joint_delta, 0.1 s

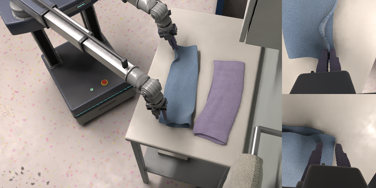R joints -17 221 227 4 -84 56, 878 103 832, 7 9 -99, -63 -77 -12, 25. L joints 16 58 61 -8 -75 -50, 601 359 841, 21 20 -96, -55 -78 -29, 3. Torso joints 580. Camera 1419 -190 2105, -47 19 -86, 51 86 -9

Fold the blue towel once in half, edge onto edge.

R504494494509511489511 L491488489474549519497
